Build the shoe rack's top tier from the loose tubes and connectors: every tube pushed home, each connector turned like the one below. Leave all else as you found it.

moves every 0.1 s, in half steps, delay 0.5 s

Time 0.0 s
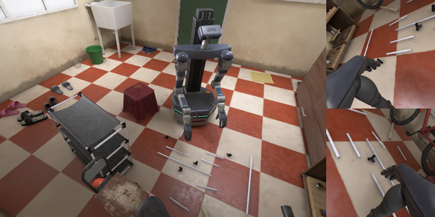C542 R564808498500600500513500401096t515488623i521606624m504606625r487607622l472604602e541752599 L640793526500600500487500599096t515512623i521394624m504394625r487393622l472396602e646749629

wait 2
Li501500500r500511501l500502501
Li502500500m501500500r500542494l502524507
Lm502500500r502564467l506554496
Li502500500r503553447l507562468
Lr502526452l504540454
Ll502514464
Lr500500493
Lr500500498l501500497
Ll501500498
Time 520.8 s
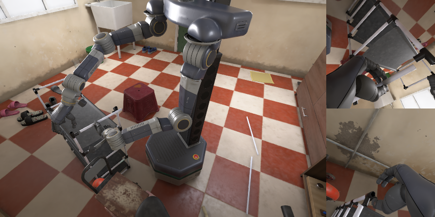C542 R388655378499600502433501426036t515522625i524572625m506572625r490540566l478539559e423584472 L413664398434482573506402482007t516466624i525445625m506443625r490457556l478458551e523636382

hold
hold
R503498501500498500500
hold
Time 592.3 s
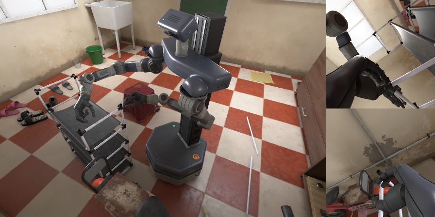C542 R406654401565549442426523436033t515523624i524571626m506571625r490540566l479539560e422641519 L446667442422505438562504422008t515464625i524442626m506442625r490460566l478461559e571686427

R547458508531494511500e504434464
R528474505518496506500e501472476
hold
hold
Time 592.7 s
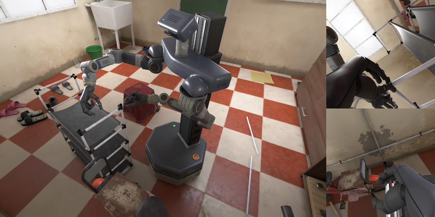C542 R416646405562566458426532441033t515523624i524571626m506571625r490540566l479539560e420618517 L446667442422504438562503422008t515464625i524442626m506442625r490460566l478461559e572685428

hold
Rt512486500i497496500m498497500
Rt513474500
Rt513476500
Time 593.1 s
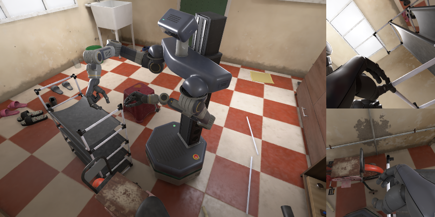C542 R426637408557579478425539447033t515523624i524571626m506571625r490540566l479539560e421605511 L446667442422504438562504422008t515464625i524442626m506442625r490460566l478461559e572685428

Rt513482499
Rt514490497
Rt514494497
Rt516498496
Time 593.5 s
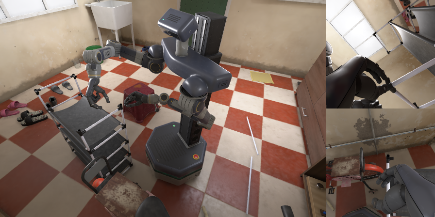C542 R426637408558579478426540446033t516523624i524571626m506571625r490540566l479539560e420605511 L446667442422505438562504422008t515464625i524442626m506442625r490460566l478461559e572685428

Rt514499496
Rt515501495
Rt515501495
Rt514501494
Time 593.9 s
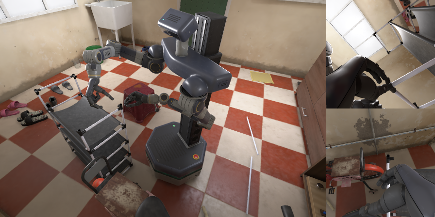C542 R426637408558578478426540446058t536494624i521567626m504568625r490540566l479539560e420605511 L446667442422505438562504422008t515464625i524442626m506442625r490460566l478461559e572685428

Rt514502494
R499500498498500501500t514503493
R478504494485502496500t511502494 L502498499
R453506492472504490500t512503492 L501498497498500501500
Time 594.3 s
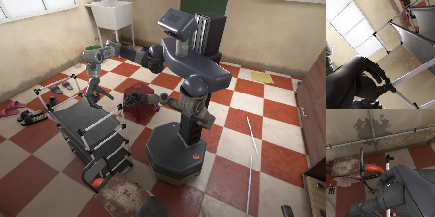C542 R426637408558578478426540446060t552492620i521567626m504568625r490540566l479539560e420605511 L446667442422505438562504422008t515464625i524442626m506442625r490460566l478461559e572685428

R441508490465504489500t513503491
R443510489465504489500t512503491e499574524 L499500498499500503500
R445510489464506487500t511503491e503576516 L499500498499500503500
R445510489464506487500t510504492e505576511 L501498497
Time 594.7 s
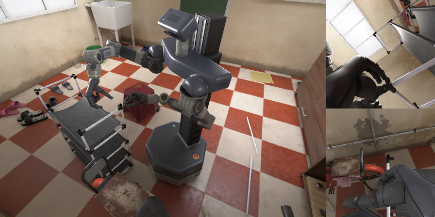C542 R426637408558578478426540446059t570494613i521567626m504568625r490540566l479539560e420605511 L446667442422505438562504422008t515464625i524442626m506442625r490460566l478461559e572685428

R444514487465506489500 L501498497498500501500
R444520487463506490500 L500498496
R447532483463504490500 L498498496499500503500
R451546482465504489500t500500499 L499500498497500503500
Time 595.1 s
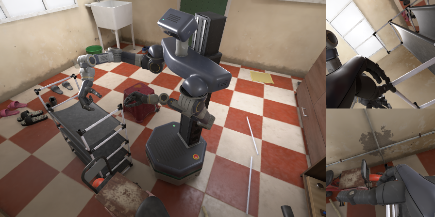C542 R415639405563566459427532439055t588498601i521567626m504568625r490540566l479539560e419620516 L446667442422503438562503422008t515464625i524442626m506442625r490460566l478461559e571685427

R454560478464506487500 L501500497
R456568478464506487500
R461572475465506489500e530574448 L501498497499500503500
R469570474467506490500 L499500498
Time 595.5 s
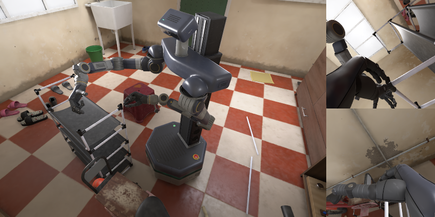C542 R402641402566546441427522435051t597502593i521567626m504568625r490540566l479539560e421637516 L445667441421502438562503422008t515464625i524442626m506442625r490460566l478461559e571686427

R485558474475504491500 L498500496498500501500
R501542471482502494500 L500498496498500501500
R514522472 L501498497
R526510474 L501498497499500503500
